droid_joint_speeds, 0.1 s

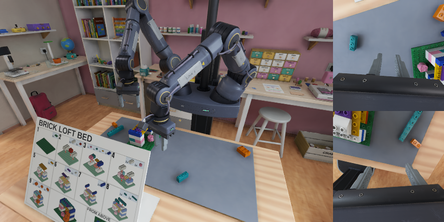R joints 32 16 17 121 -36 44 -9, 351 -322 132, 0 0 -100, 34 -94 0, 77. L joints -30 65 -8 63 -12 62 14, 555 -49 110, 0 -1 -100, -33 -95 1, 29. Torso joints 541. Base. Camera 993 162 557, -79 -33 -51, -39 92 0

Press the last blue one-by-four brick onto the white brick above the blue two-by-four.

[-0.20, 0.61, 0.33, -0.82, -0.16, 0.49, 0.37, 0.30, 0.48, -0.05, 0.03, 0.12, -0.21, -0.18, -0.84, 0.74, -0.002, 0.000, 0.000, 0.00]
